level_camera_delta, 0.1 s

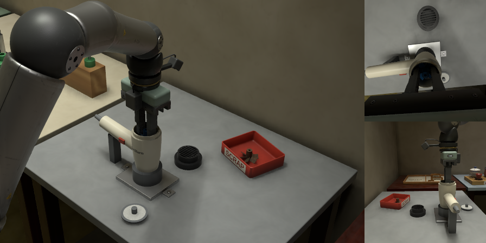R -72 659 972, 0 100 0, 73 0 -69, 23. Camera 804, 1 55 84, 100 -2 0

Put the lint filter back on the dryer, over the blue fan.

R500480498500501500500
